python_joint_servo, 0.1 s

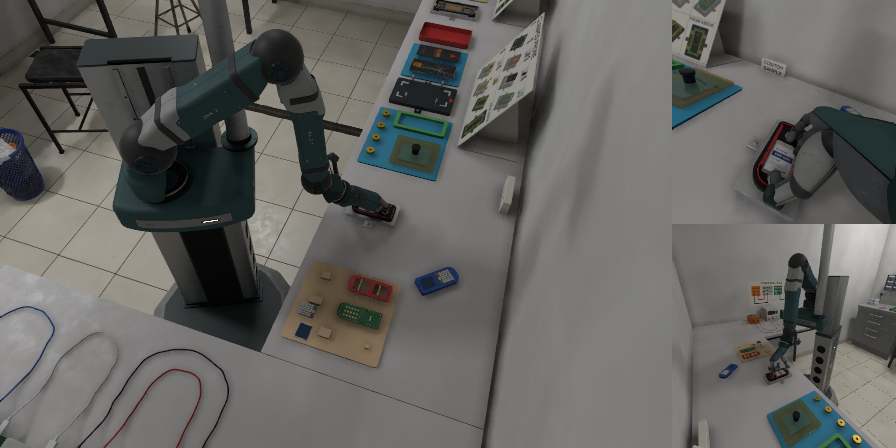R joints -94 51 124 -41 39, -12 504 799, -39 21 -90, 43 90 2, 33, tips 15 14 110, 15 80 111, 6 43 70. Torso joints 661. Base. Camera 839 305 1863, -60 7 -80, 11 99 1
arm.servo_j([-1.648, 0.895, 2.167, -0.709, 0.674])
arm.gripper.move(0.033)
arm.move_thumb(0.015, 0.014, 0.110)
arm.move_index(0.015, 0.080, 0.111)
arm.move_middle(0.006, 0.043, 0.070)
torso.move(0.661)
base.move(0.000, 0.000, 0.000)

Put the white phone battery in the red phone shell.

arm.servo_j([-1.645, 0.845, 2.194, -0.688, 0.672])
arm.gripper.move(0.037)
arm.move_thumb(0.014, 0.010, 0.111)
base.move(0.000, 0.000, 0.001)
